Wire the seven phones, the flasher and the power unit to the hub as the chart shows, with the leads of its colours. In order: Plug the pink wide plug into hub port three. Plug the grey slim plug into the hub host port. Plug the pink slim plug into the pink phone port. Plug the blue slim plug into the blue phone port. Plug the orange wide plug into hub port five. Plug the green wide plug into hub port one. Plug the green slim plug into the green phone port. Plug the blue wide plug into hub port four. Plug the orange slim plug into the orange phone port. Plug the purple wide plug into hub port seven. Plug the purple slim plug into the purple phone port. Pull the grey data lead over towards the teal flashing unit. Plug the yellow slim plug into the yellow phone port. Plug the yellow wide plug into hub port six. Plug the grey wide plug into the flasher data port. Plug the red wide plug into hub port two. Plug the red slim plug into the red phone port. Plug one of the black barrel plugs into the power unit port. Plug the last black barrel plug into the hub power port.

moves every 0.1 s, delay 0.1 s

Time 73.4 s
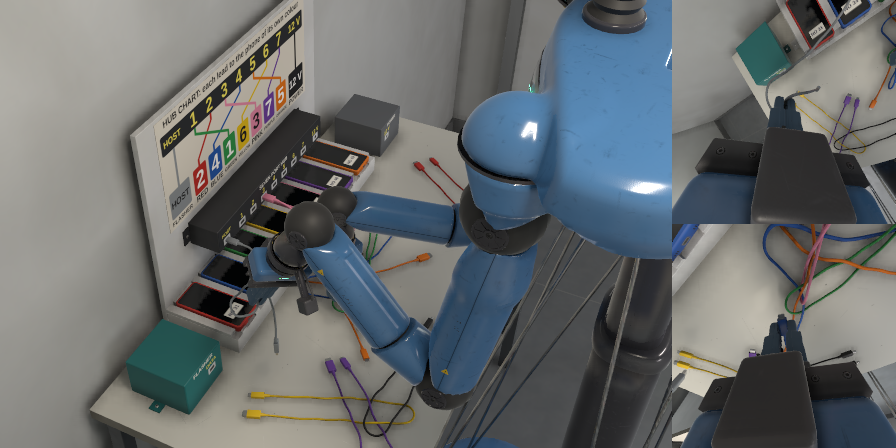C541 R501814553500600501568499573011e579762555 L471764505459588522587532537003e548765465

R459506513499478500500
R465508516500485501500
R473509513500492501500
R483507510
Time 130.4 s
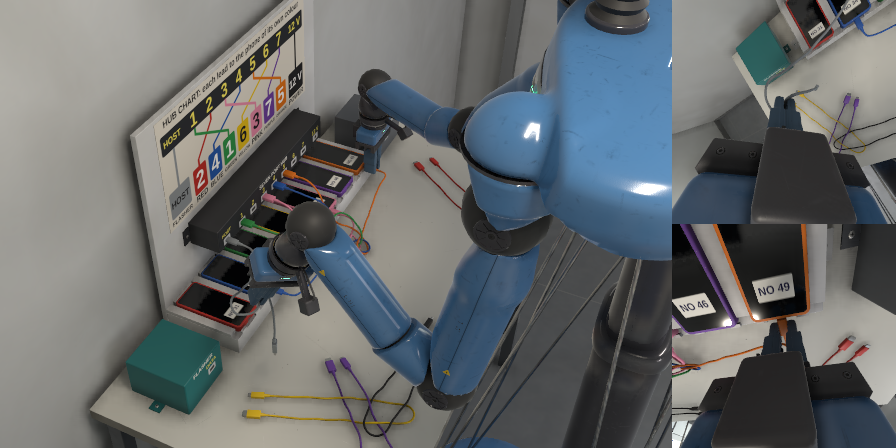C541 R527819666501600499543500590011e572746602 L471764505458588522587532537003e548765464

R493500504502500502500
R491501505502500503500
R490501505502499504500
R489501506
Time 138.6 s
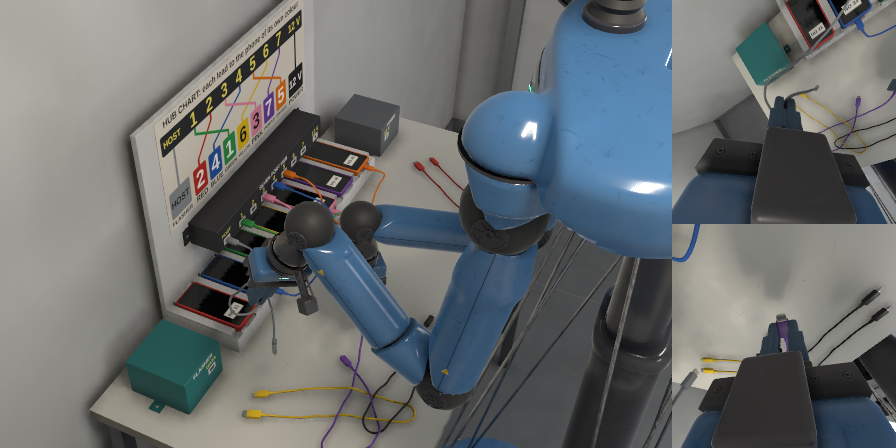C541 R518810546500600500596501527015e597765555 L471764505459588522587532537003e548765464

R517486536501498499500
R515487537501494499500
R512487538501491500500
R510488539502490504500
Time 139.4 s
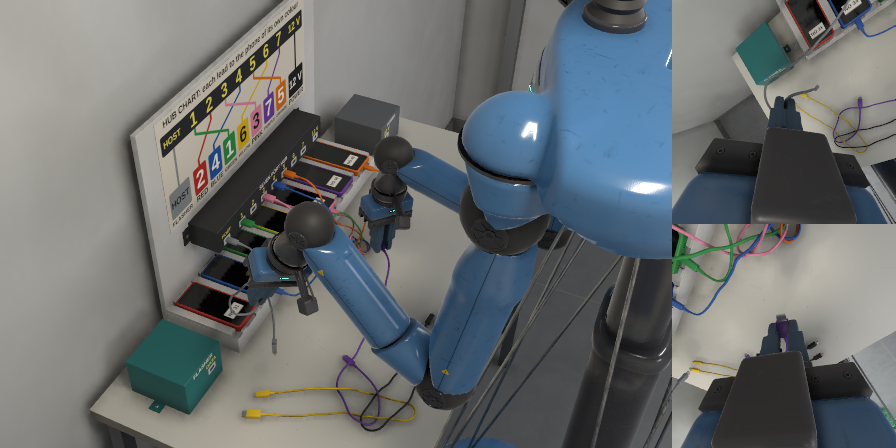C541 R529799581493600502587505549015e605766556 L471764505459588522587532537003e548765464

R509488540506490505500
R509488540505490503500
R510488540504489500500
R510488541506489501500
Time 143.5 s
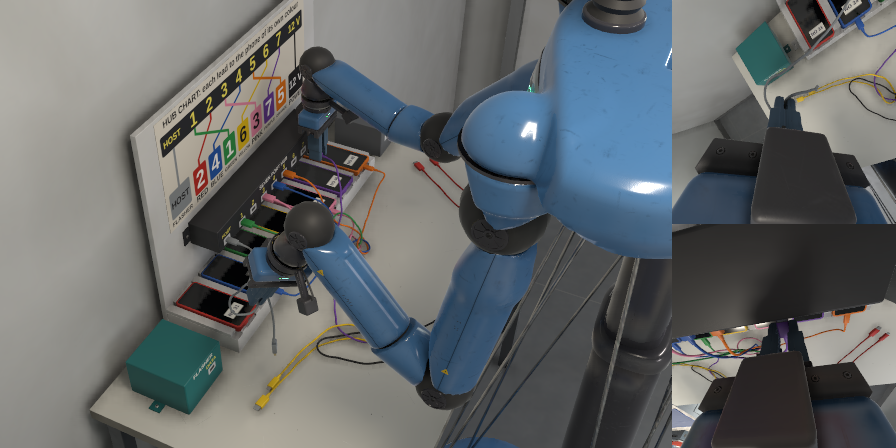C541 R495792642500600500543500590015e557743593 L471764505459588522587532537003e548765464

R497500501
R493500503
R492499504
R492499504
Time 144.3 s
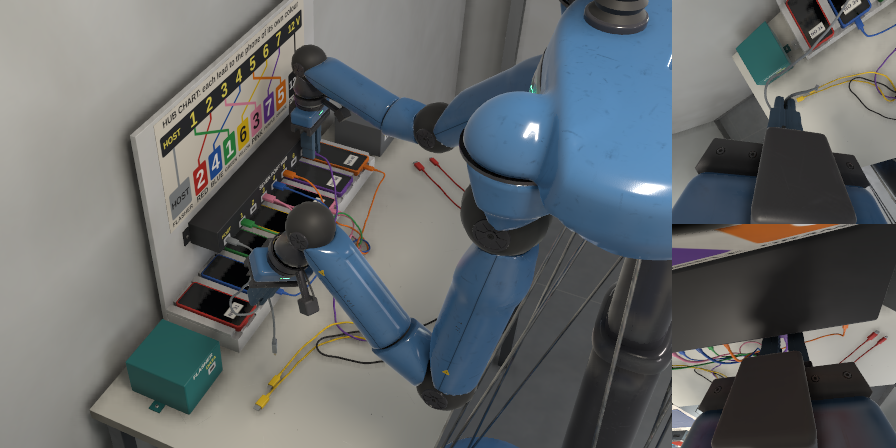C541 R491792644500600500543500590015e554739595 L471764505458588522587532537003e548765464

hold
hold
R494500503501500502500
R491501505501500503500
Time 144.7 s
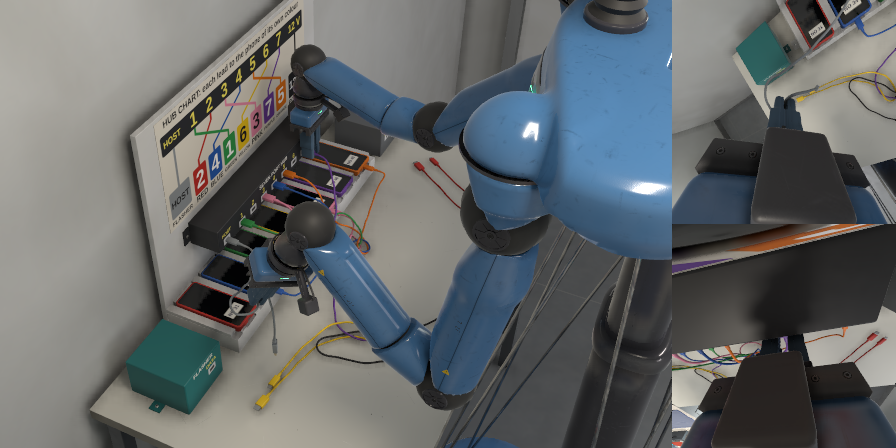C541 R490792644500600500543500590015e553739596 L471764505459588522587532537003e548765464

R490501505502500504500
R489501506
R488501506502500504500
R490501506502500503500
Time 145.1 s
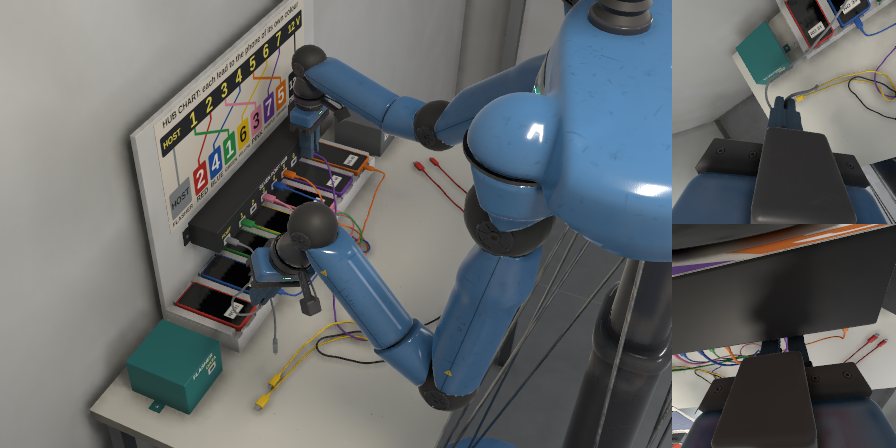C541 R490792644499600501543500590015e553738596 L472763504458588522587532537003e548765464

R495500503501500501500
R501500500500500499500
R501500499
R501500499500500500500
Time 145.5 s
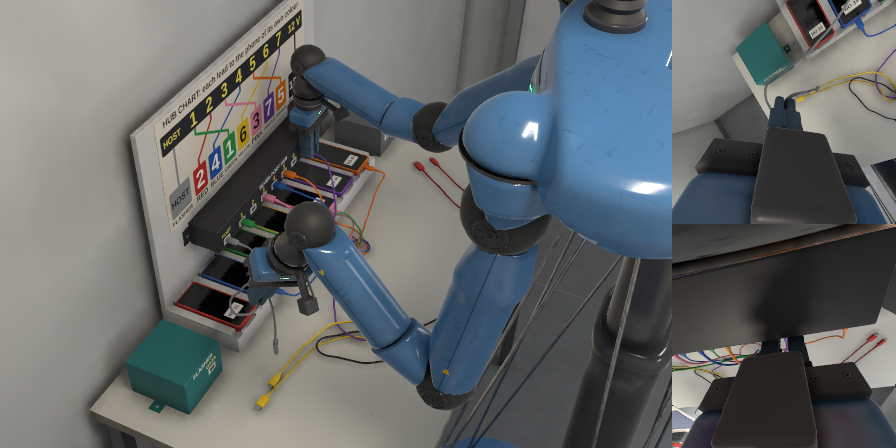C541 R490792644500600500543500590015e554739595 L470764505459588522587532537003e548765465

hold
hold
hold
R500500499499500500512
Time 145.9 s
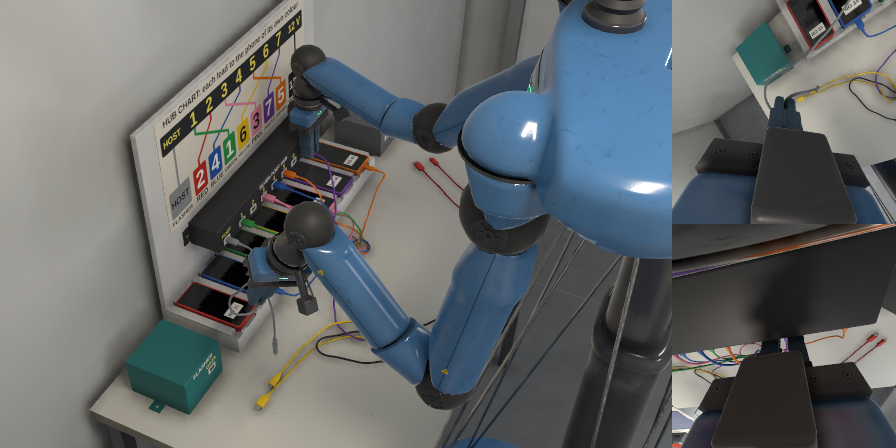C541 R490792644500600501543500590015e554739595 L471764505459588522587532537003e548765465

hold
hold
hold
R501499500
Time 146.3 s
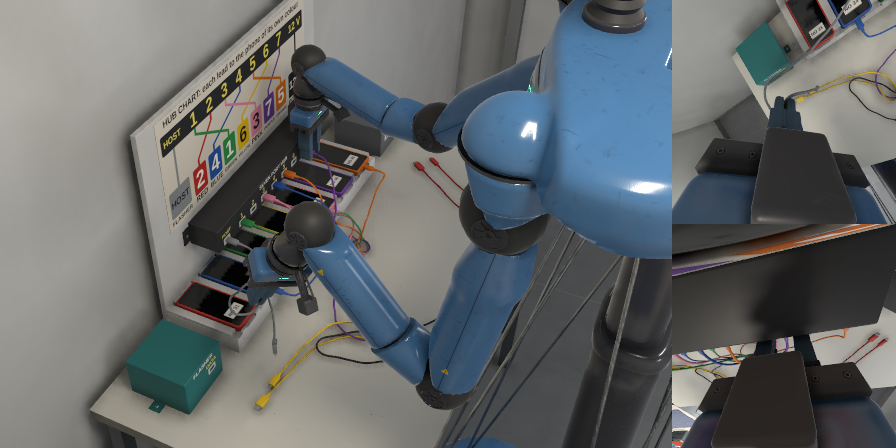C541 R490792644500600500543500590027e554739595 L471764505459588522587532537003e548765464

R501496500
R503493499
R509489494500502500500
R514487488500504500500
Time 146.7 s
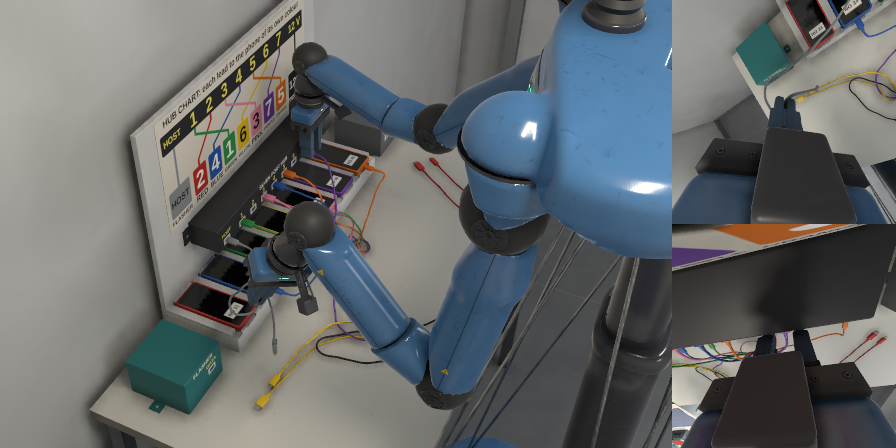C541 R492789643500600500544500590027e555741594 L471764505459588522587532537003e548765464

R519493478500511500500
R523501469500519499500
R525508461500525499500
R524513456500529500500
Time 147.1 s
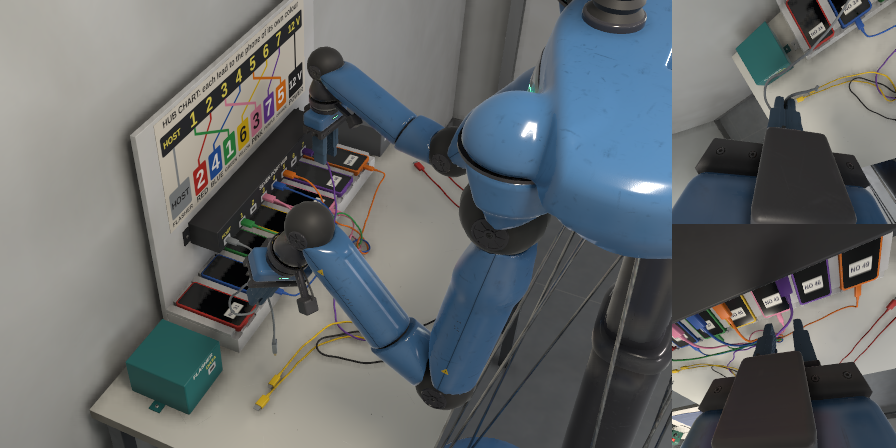C541 R500788632500600500562500578027e561748588 L471764505459588522587532537003e548765464

R523516455501531504500
R522515455502531506500
R523515454501531504500
R524515454499531502500
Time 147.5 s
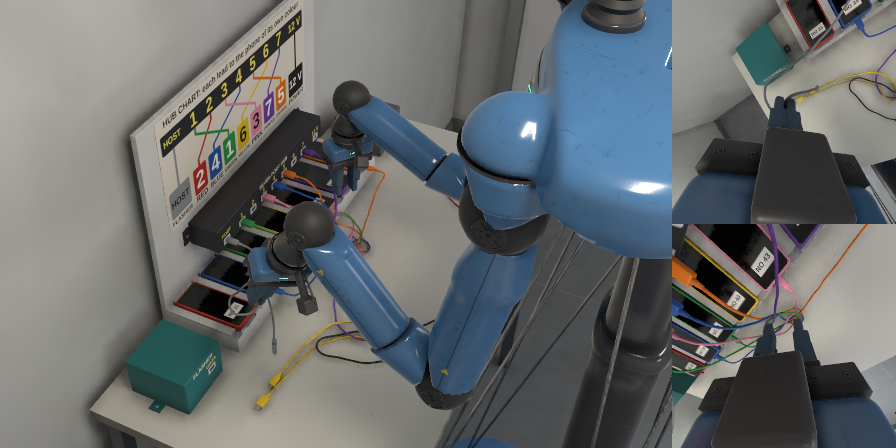C541 R512795610494600504593504536027e581762570 L471764505459588522587532537003e548765465

R525515454496531498500
R525516455495531495500
R524516455496531496500
R524515454498531498500
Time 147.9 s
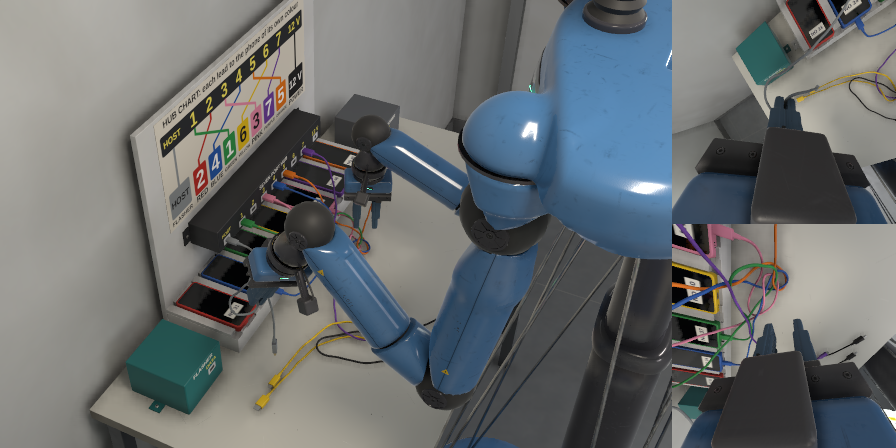C541 R523802589500600501599501489027e595765560 L471764505459588522587532537003e548765464

R525515454499531499500
R524515455500531500500
R524515455500531500500
R524515455499531500500
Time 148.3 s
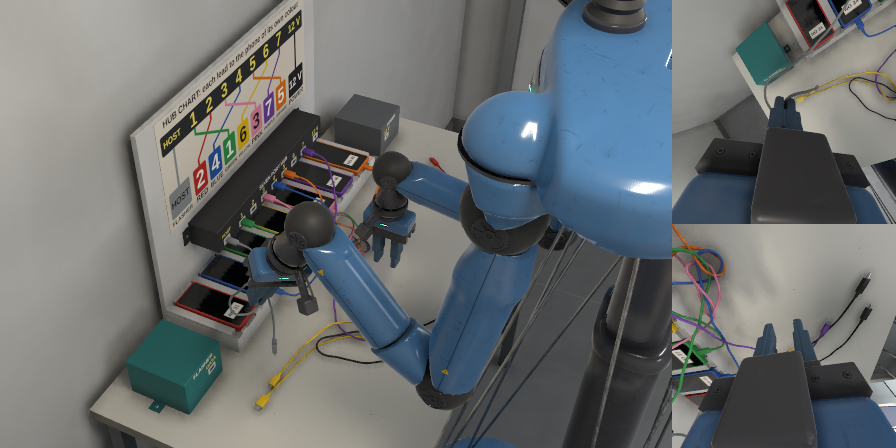C541 R534809569501600501583500444027e611766555 L471764505459588522587532537003e548765464

R522514457499530501500
R520513461499527500500
R515510471499520500500
R509506481499513500500
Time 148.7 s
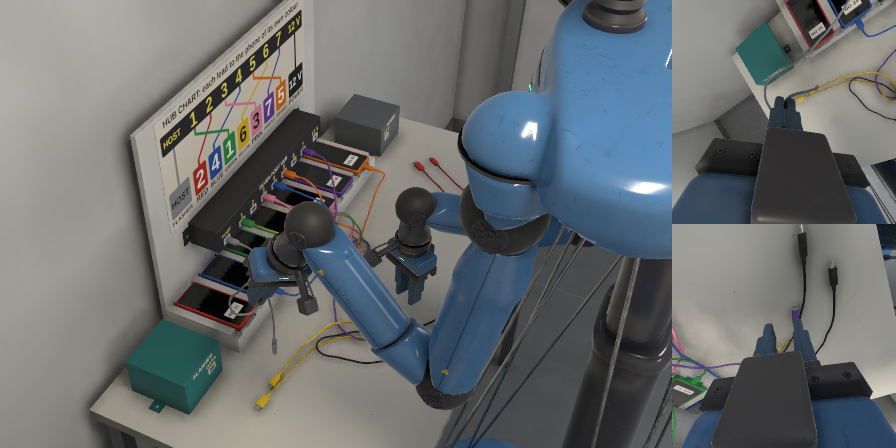C541 R543815552500600500555500417027e622764557 L471764505459588522587532537003e548765464

R504503491499507500500
hold
R500500500500500500500
hold
R500500499500500500496
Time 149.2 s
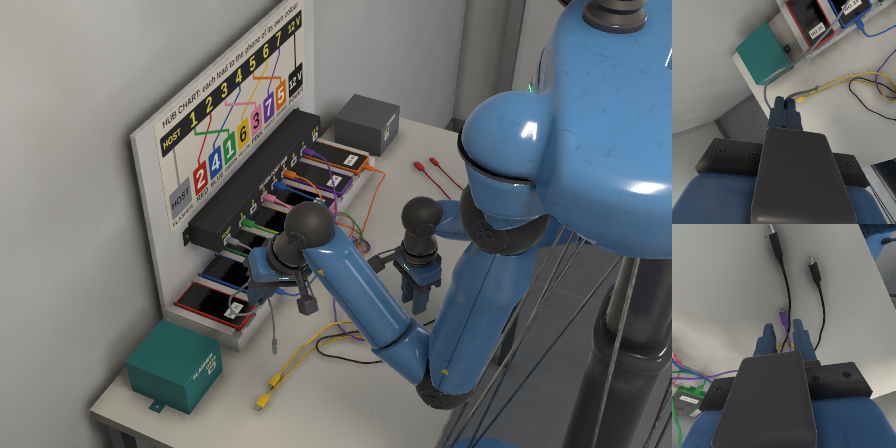C541 R544815550500600500550500413027e623764558 L471764505459588522587532537003e548765464

R498505499
R496510498500499500500
R494517497500498500500
R493522496
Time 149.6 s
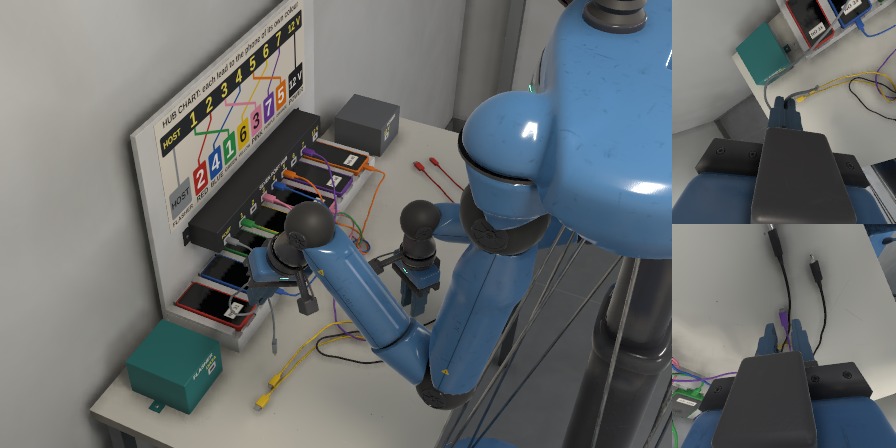C541 R543819549500600500551500414023e622764558 L471764505459588522587532537003e548765464

R494521497500499500500
R497517499
R499511500
R500507500
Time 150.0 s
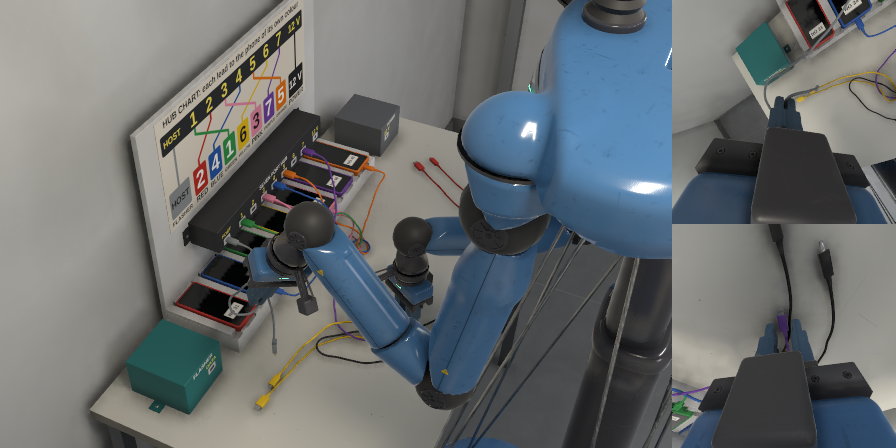C541 R541828548501600500552500415023e620764558 L471764505459588522587532537003e548765464

hold
hold
R500499500500500500477
hold
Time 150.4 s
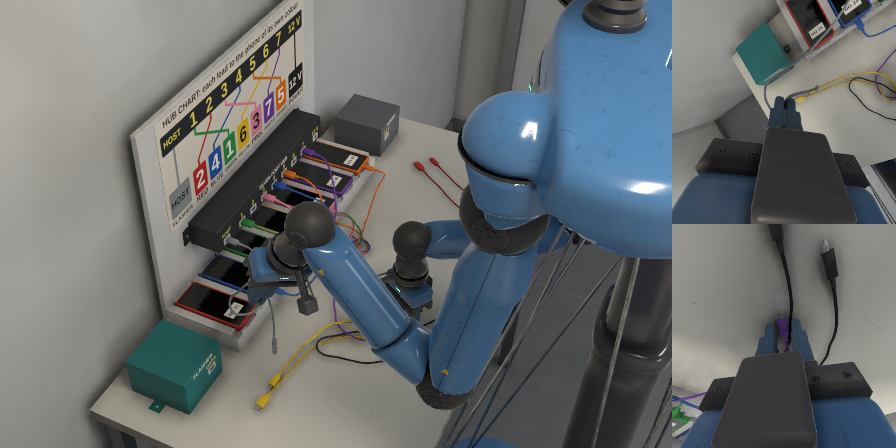C541 R541829548501600500552500415023e620764558 L471764505459588522587532537003e548765464

hold
hold
hold
hold
hold
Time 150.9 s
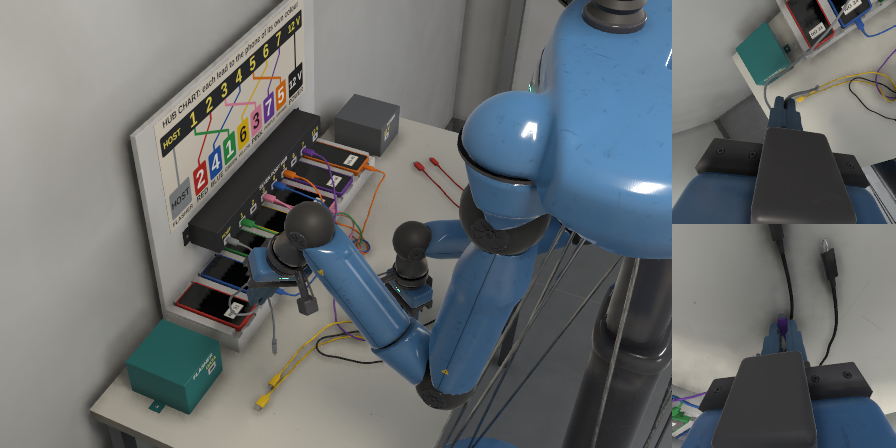C541 R541829548501600500552500415011e620765558 L471764505459588522587532537003e548765464

hold
R500496500
R500491500500499500500
R500483503500497500500
R499477509500494500500
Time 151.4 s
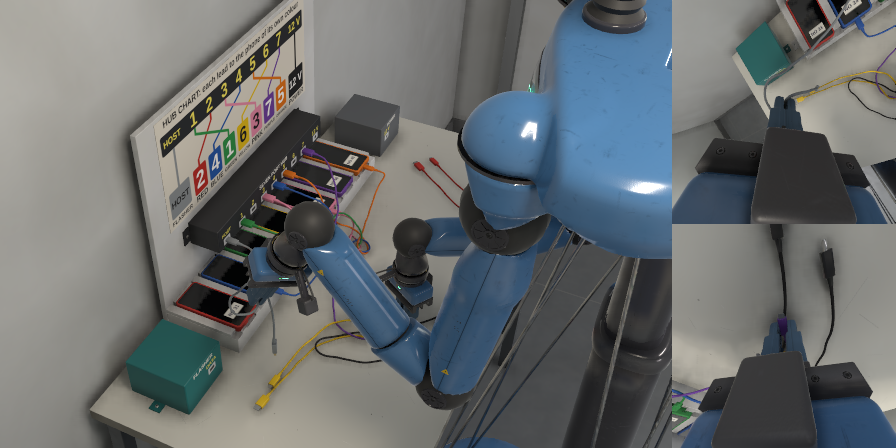C541 R541824549500600500554500416011e620764558 L471764505459588522587532537003e548765464

R498476519500488500500
R498478530500481500500
R499485540501475499500
R500492547502471499500
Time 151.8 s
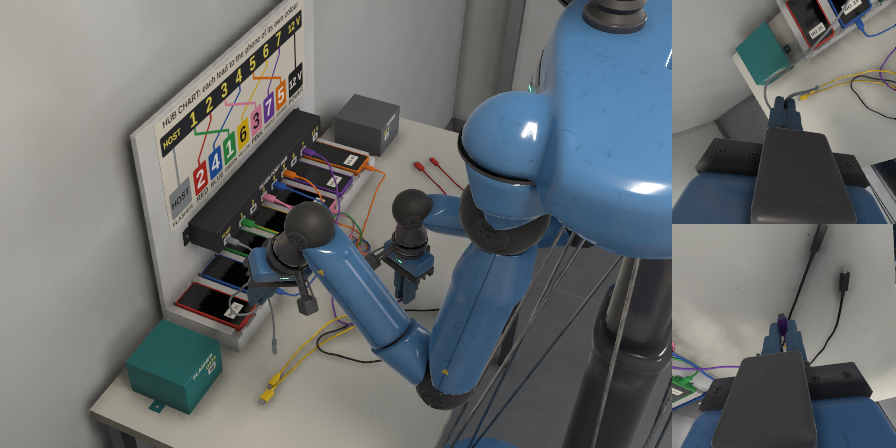C541 R540816559500600500571500430011e620765556 L471764505459588522587532537003e548765464

R501497551502468499500
R502499553502467499500
R502499554502468500500
R502500554503468500500
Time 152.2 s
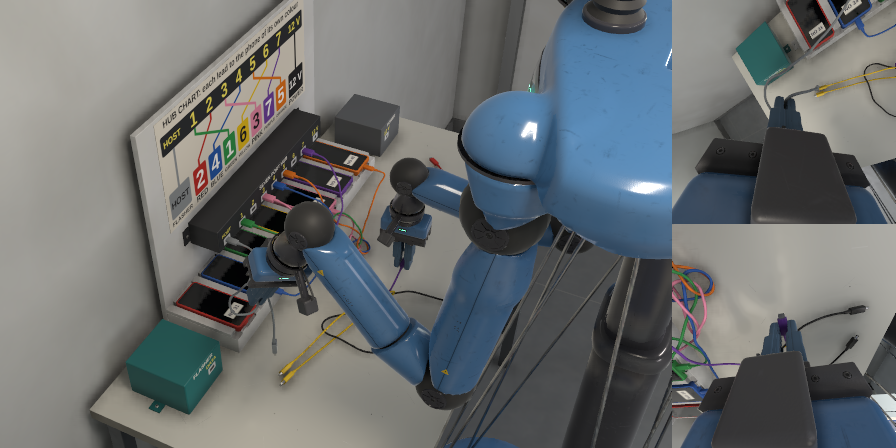C541 R541814585500600502597500477011e614765553 L471764505459588522587532537003e548765464

R502500553503467500500
R502500553503467499500
R501499554503468500500
R501499554502468500500
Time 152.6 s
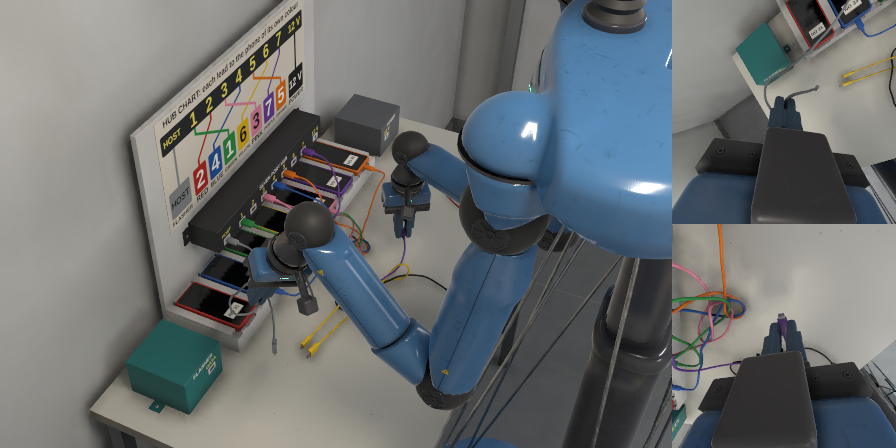C541 R541814605499600505598500521011e607766555 L471764505459588522587532537003e548765464

R500500553502467500500
R496500550503467501500
R487501544502468501500
R477502537502468501500
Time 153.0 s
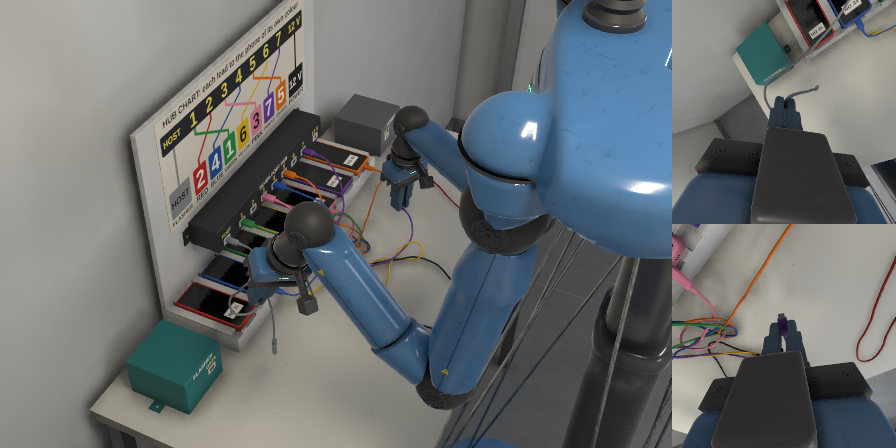C541 R539814630494600505572500570011e595765567 L471764505459588522587532537003e548765464

R469503529502472501500
R465505521501479501500
R469507515500487501500
R476507511500494501500
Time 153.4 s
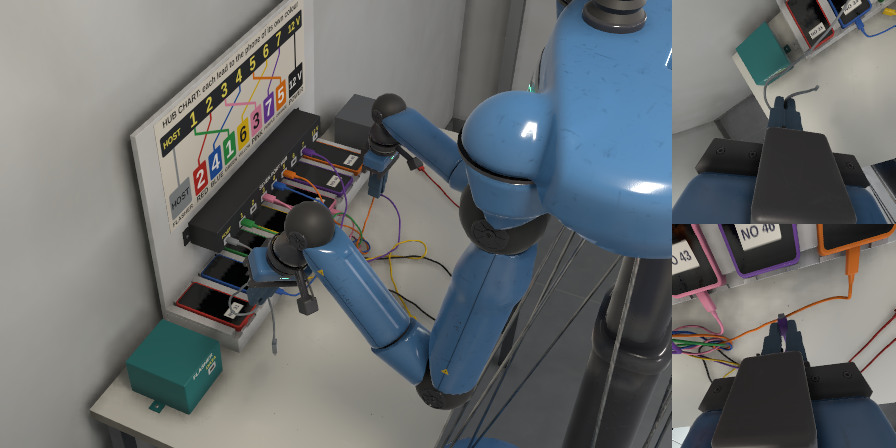C541 R525817641492600504545500589011e584760579 L471764505459588522587532537003e548765464

R484506507501498501500
R491504505
hold
R499499500500500500500
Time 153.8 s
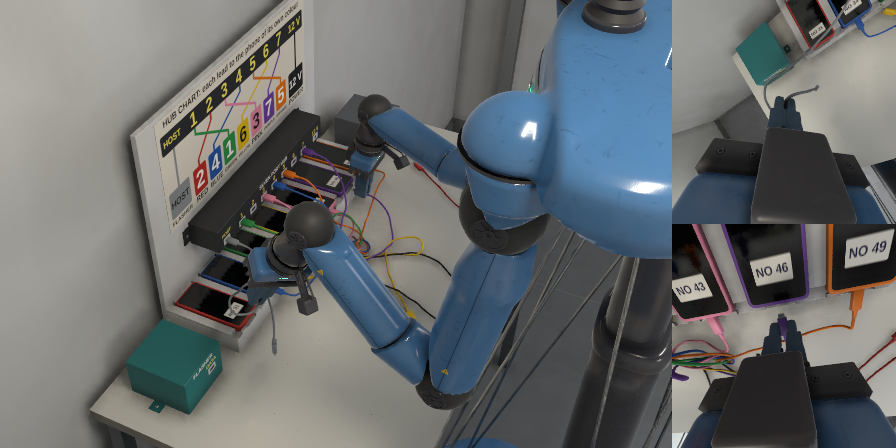C541 R520819643491599505543500590011e580759582 L471764505459588522587532537003e548765464

hold
hold
R501500500
hold
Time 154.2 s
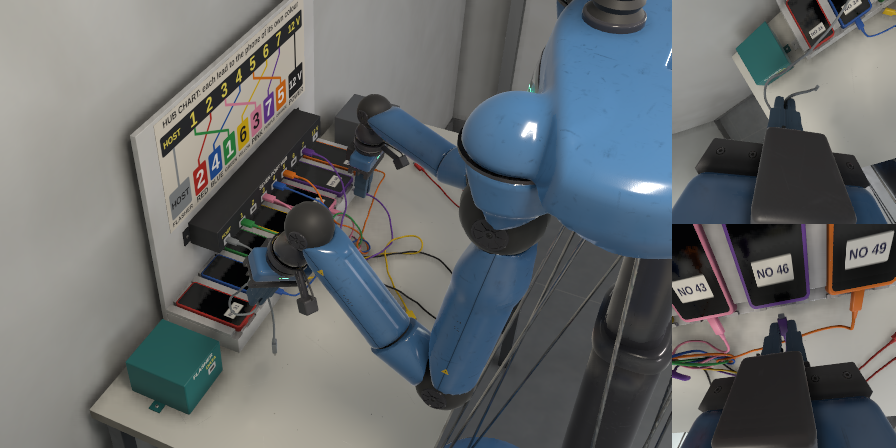C541 R520819643491599505543500590011e580759582 L471764505459588522587532537003e548765464

R500500501
R497500503
R494500504
R492500504
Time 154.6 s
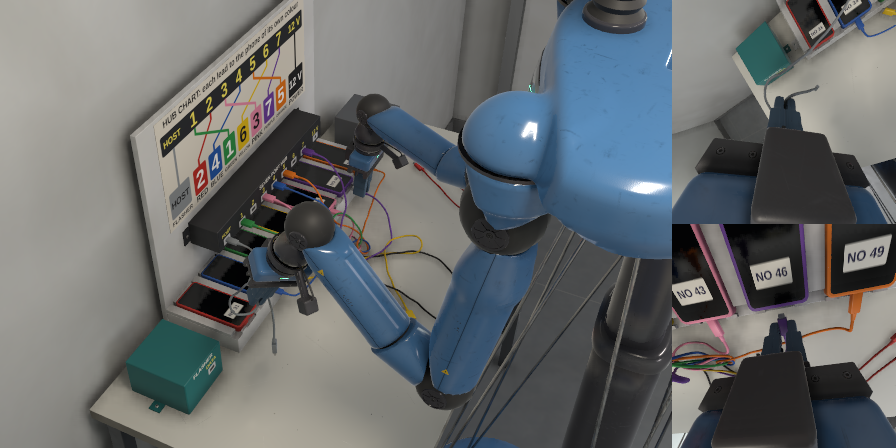C541 R519819644491599505543500590011e579758583 L471764505459588522587532537003e548765464

R492500504
R492499504
R492500504501500501500
hold
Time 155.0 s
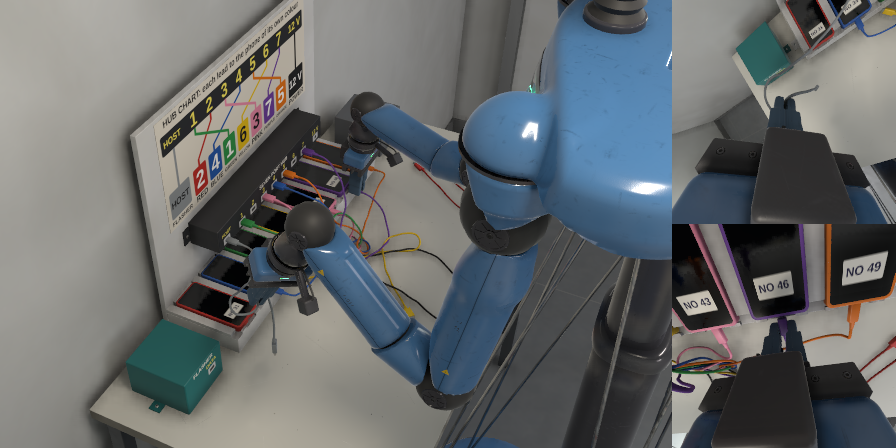C541 R517819645492600504543500590011e577756585 L471764505459588522587532537003e548765464

hold
hold
hold
R492500504501500502500
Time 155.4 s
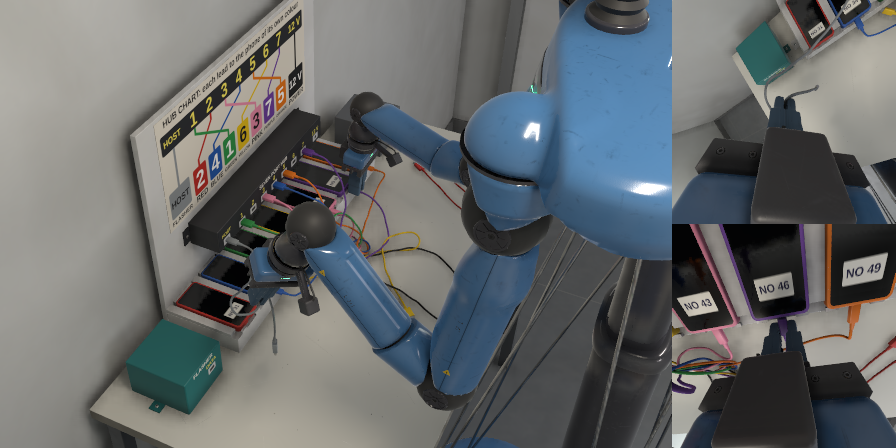C541 R517819645492600504543500590011e577756585 L471764505459588522587532537003e548765464

R490500505501500503500
R489501506502500504500
R489501506
R489501506502500504500
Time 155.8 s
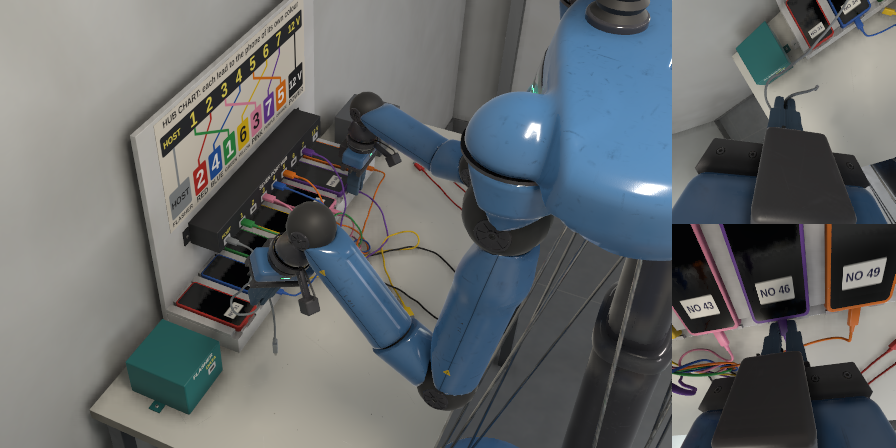C541 R516819645490599504543500590011e576756586 L472763505458588522587532537003e548765465

R490501506502500503500
R496500503501500501500
R502500500500500499500
R503500499
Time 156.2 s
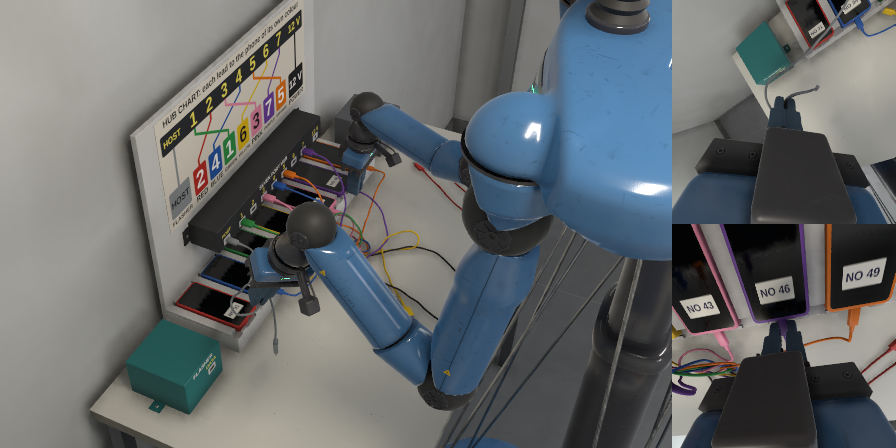C541 R516819645491599505543500590011e576756586 L471764505459588522587532537003e548765464

hold
hold
hold
R501500499
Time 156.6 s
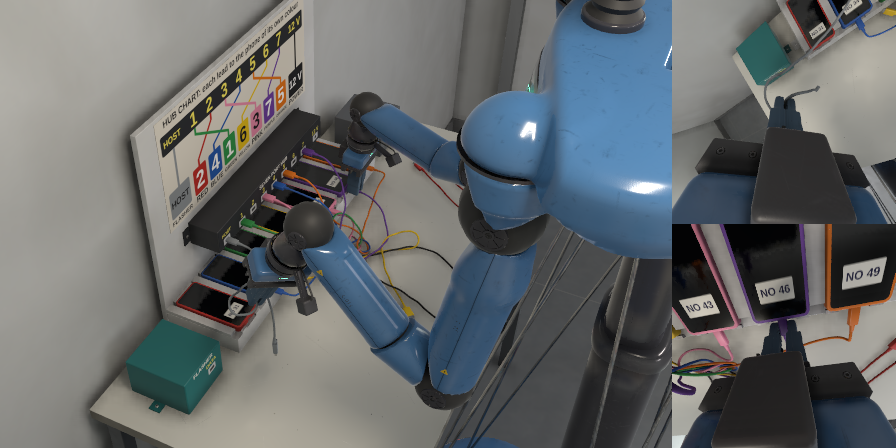C541 R516819645491599505543500590011e577757585 L471764505459588522587532537003e548765465

hold
R501500499500500500512
hold
hold
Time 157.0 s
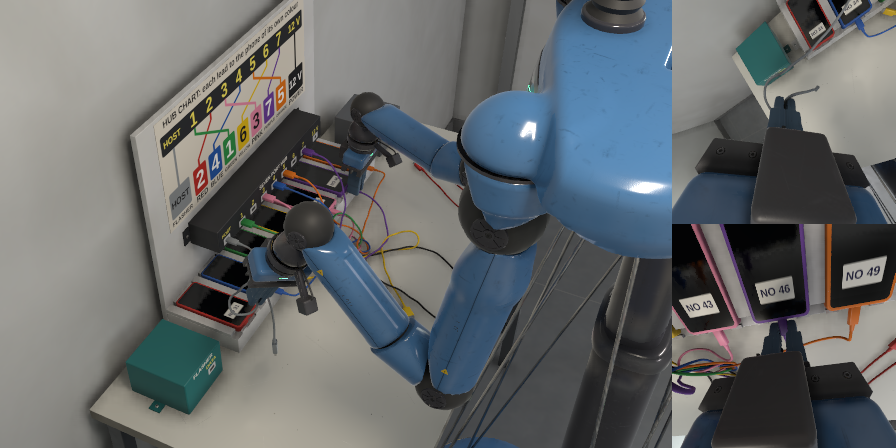C541 R516819645490599505543500590011e577757585 L471764505459588522587532537003e548765464

hold
hold
hold
R500499500 L500500500501499500500
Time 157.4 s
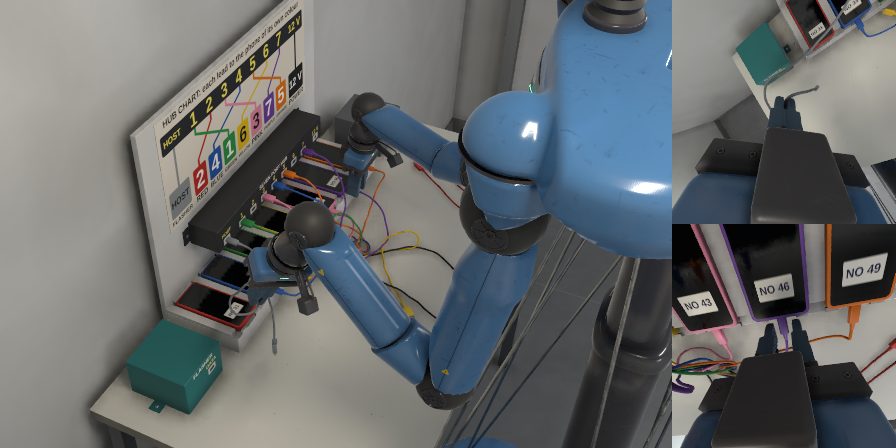C541 R517819645491599505543500590023e578757585 L471764505459588522587532537003e548765464

R501497500 L500501499501495500500
R502494499 L499502497501489500500
R508489496500499500500 L499505495502480499500
R515485493500498499497 L500507494504472498500
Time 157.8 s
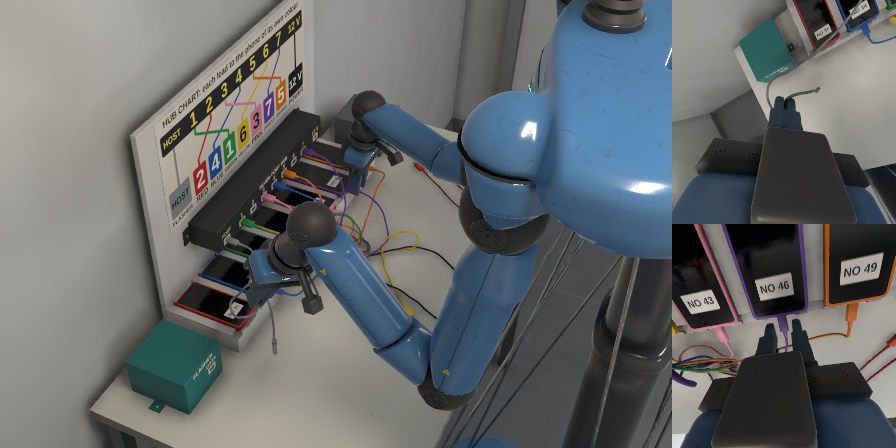C541 R518816644491599505543500590023e579758583 L470765504456588516580530552003e549765464

R525485488500495499500 L501508493506467497500
R534489483499492499500 L501508493509466496500
R538495478499488499500 L501508493512467494500
R537498474499485498500 L502509494514468493500
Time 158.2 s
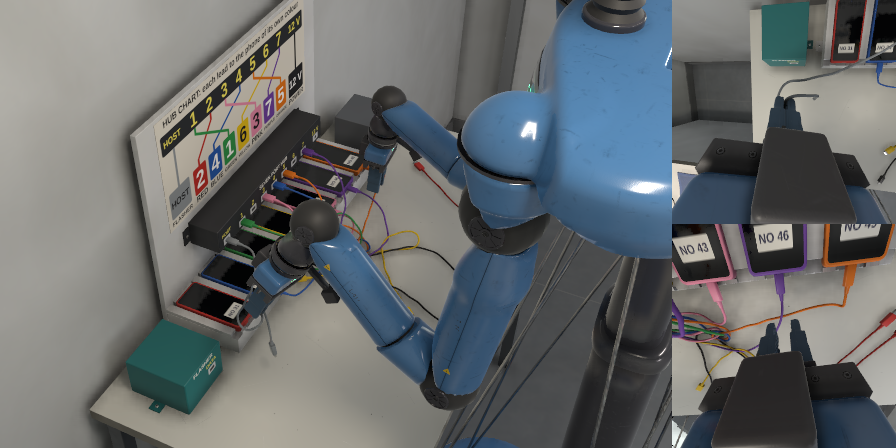C541 R532811637491600503531500595020e589762575 L471769501457590505545516588003e549765464

R522498469499484497500 L501509495516469492500
R502497464500484497500 L501509496517470492500
R485497459500484498500 L503512498517472492500
R475496456499484498497 L505515500515475491500
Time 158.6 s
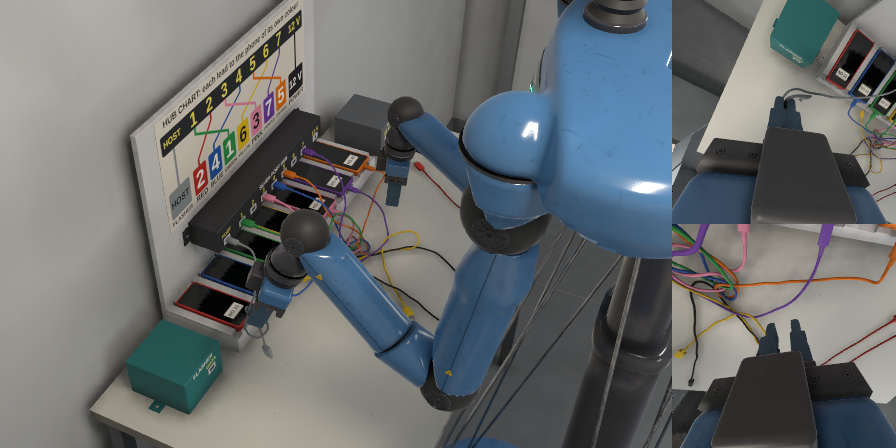C541 R534810621494600501507499600020e595765566 L472774499464593510500489599003e550765463

R472496456499484498500 L509519502510479489500
R471496456499484498500 L513524505506483488500
R470497456500484499500 L516528507502485489500
R470498456500484499500 L517528508500486490500
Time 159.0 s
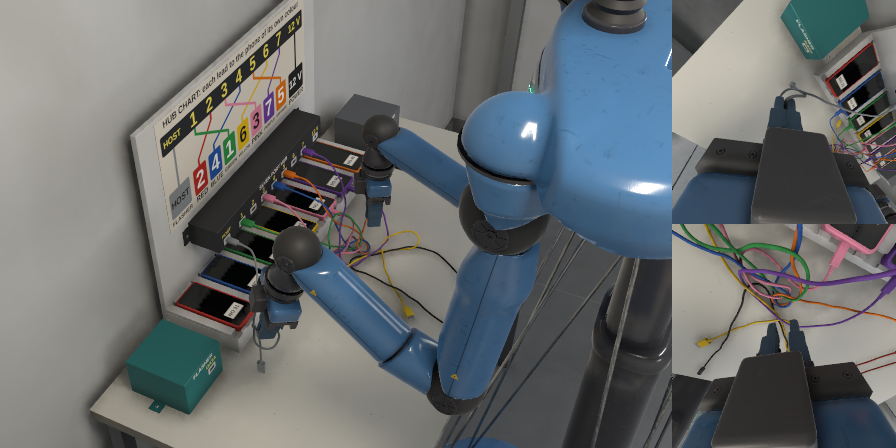C541 R522809601497600500482499598017e592765563 L477784501477597512469482593003e552766462

R472501458500484498500 L518528509499488491500
R474504461500485498500 L518527509498491491500
R480504471499489500500 L519525510497494491500
R487503481499493500500 L521524511497496492500
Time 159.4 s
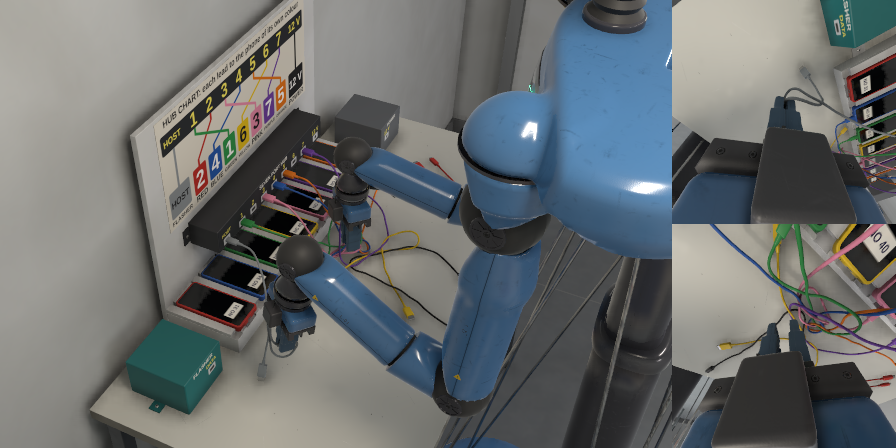C541 R511810585500600500461500592017e587764562 L485797506490599506454490588003e554766462

R494502491 L522524511496497492500
R498500498 L521524511496497493500
L520524512497497496500
L520524512499497498500
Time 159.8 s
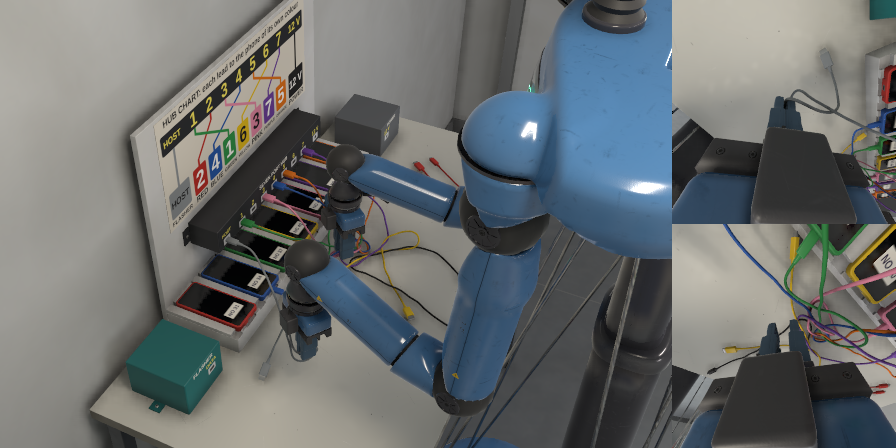C541 R509810583500600500459500591017e586764562 L494808511499600500449500586003e555766461

L519524512500497499500
L519523512501498500500
L519523512501498500500
L519523512500498500500
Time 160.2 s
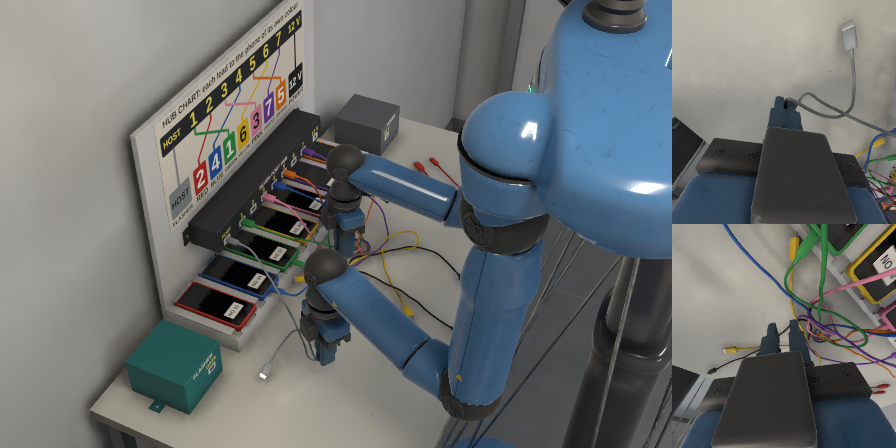C541 R509810583500600500459500591017e586764562 L503819516500600500446500584003e558766459

L516522511500498500500
L511520508
L506515504
L503509501501499500523
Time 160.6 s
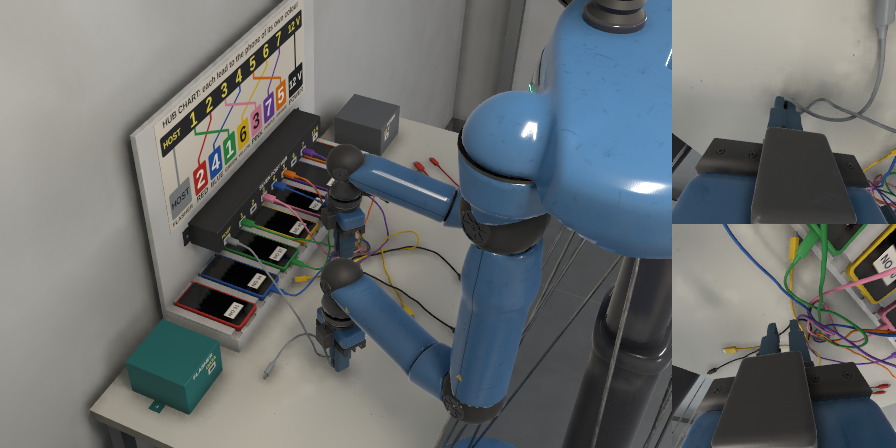C541 R509810583500600500459500591017e586764562 L508827520500600499444500583003e559766458

L501504500
L500501500
hold
hold
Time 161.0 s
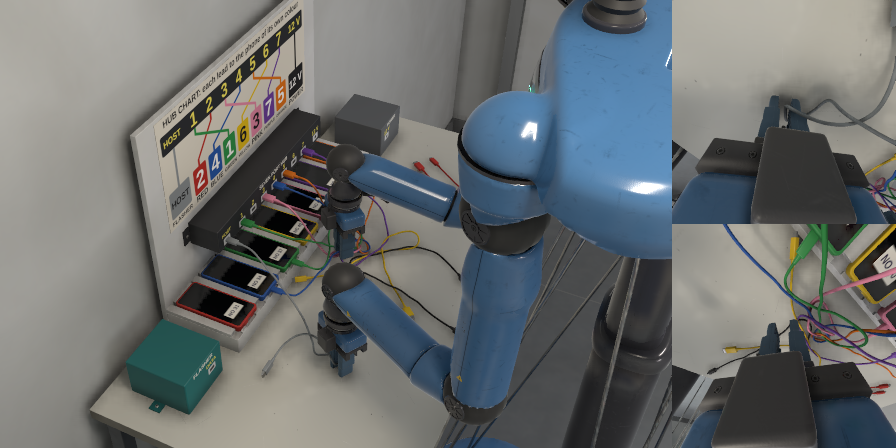C541 R509810583500600500459500591017e586764562 L508828520500600500443500582026e559766458

hold
hold
L499496499
L497490498
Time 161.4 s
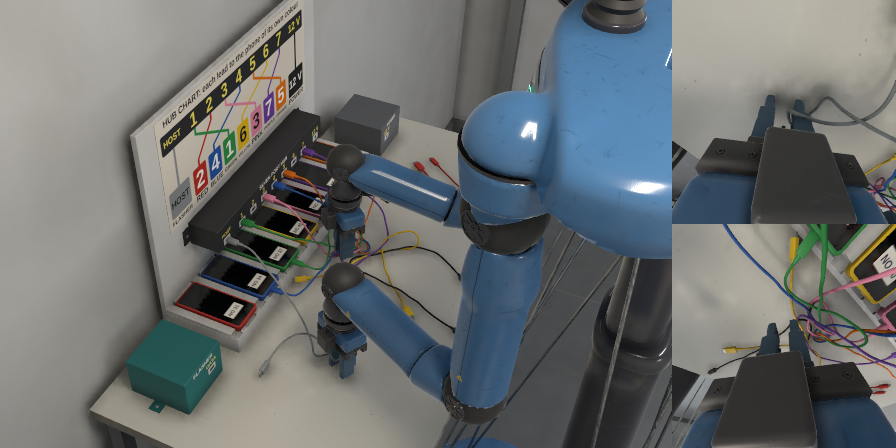C541 R509810583500600500459500591017e586764562 L508828520500600500443500582026e559766458

L495484497
L494479495
L489478492500501500500
L483480489499502500503
